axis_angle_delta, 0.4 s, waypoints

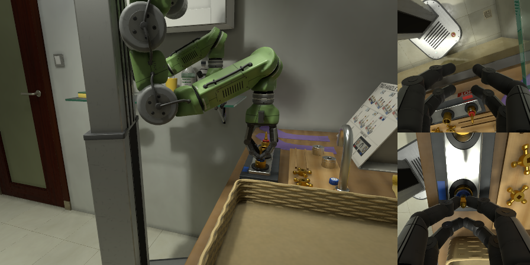R 330 -153 94, 1 0 -100, 92 -39 1, 2, tips 18 -9 146, 18 9 147, -18 4 146, -18 -6 146. L 243 170 191, 0 0 -100, 70 71 0, 24, tips 18 20 147, 18 -20 147, -18 -20 147, -18 20 147. Base. Camera 92 -827 345, 8 96 -26, 100 -8 -1

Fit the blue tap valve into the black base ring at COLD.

right position: 0.0 0.0 -0.1; rotation: -0.61 0.79 -0.09 0.2; gripper: 0.8; thumb: 0.0 -0.4 0.0; index: 0.0 0.3 0.1; middle: 0.0 0.3 0.1; ring: 0.0 -0.4 0.1
left position: 0.0 0.0 0.0; rotation: -0.27 0.96 -0.01 0.1; gripper: 2.4; thumb: 0.0 0.0 0.1; index: 0.0 0.0 0.0; middle: 0.0 0.0 0.0; ring: 0.0 0.0 0.0
base: 0.0 0.0 0.0
